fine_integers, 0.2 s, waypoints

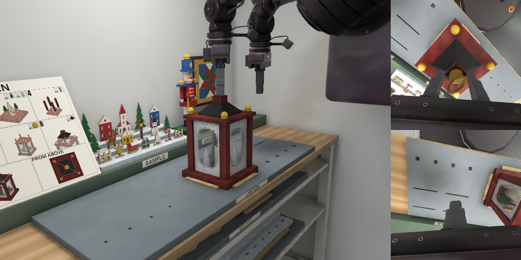R 448 -217 240, 0 0 -100, -27 96 0, 0. L 447 3 268, 1 1 -100, -63 78 1, 44. Base. Camera -83 719 391, 64 -73 -26, -76 -65 -3
44842,-21698,24002,4232,-31124,-46,0,44717,306,26778,-10443,29512,151,4445,0,0,0

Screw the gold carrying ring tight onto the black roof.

44848,-21631,23999,4233,-31161,26,0,44729,302,26736,-17199,26205,87,4445,-4,8,0
